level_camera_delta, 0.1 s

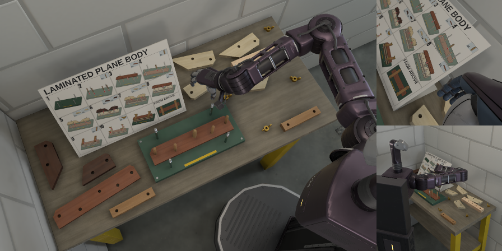R 62 1019 507, -5 100 3, -79 -5 62, 66, tips 12 1 105, 17 79 105, 3 81 105, -10 81 102, -23 80 90. Base. Camera 1177, 1 94 35, 100 -1 0

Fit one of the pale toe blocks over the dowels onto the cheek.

R502530538499512498502t500497499i500501500m500499500r500500500l500501499 B500500500
